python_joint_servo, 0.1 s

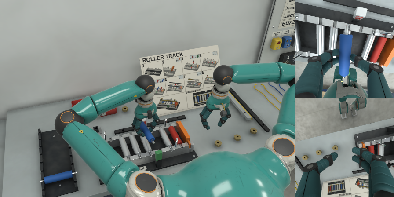R joints 125 76 -70 129 117 -93 3, 358 -155 172, 0 1 -100, 17 99 1, 35, tips 0 -26 145, 12 26 146, -12 26 146. L joints 116 61 -68 112 -75 95 -4, 442 104 134, 1 -2 -100, 13 -99 2, 22, tips 0 20 145, 12 -19 147, -12 -19 146. Torso joints 405. Base. Camera -404 377 1003, 75 -25 -62, -31 -95 0
right.servo_j([2.176, 1.323, -1.218, 2.248, 2.044, -1.619, 0.047])
right.gripper.move(0.035)
right.move_thumb(0.000, -0.026, 0.145)
right.move_index(0.012, 0.026, 0.146)
right.move_middle(-0.012, 0.026, 0.146)
left.servo_j([2.021, 1.061, -1.188, 1.957, -1.317, 1.649, -0.070])
left.gripper.move(0.022)
left.move_thumb(0.000, 0.020, 0.145)
left.move_index(0.012, -0.019, 0.147)
left.move_middle(-0.012, -0.019, 0.146)
torso.move(0.405)
base.move(0.000, 0.000, 0.000)

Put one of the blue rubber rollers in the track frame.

right.servo_j([2.177, 1.323, -1.217, 2.249, 2.045, -1.619, 0.049])
right.move_thumb(0.000, -0.027, 0.145)
right.move_index(0.012, 0.025, 0.146)
right.move_middle(-0.012, 0.025, 0.146)
left.servo_j([2.005, 0.920, -1.235, 1.888, -1.397, 1.622, -0.143])
left.gripper.move(0.007)
left.move_thumb(0.000, 0.006, 0.140)
left.move_index(0.012, -0.007, 0.143)
left.move_middle(-0.012, -0.008, 0.143)
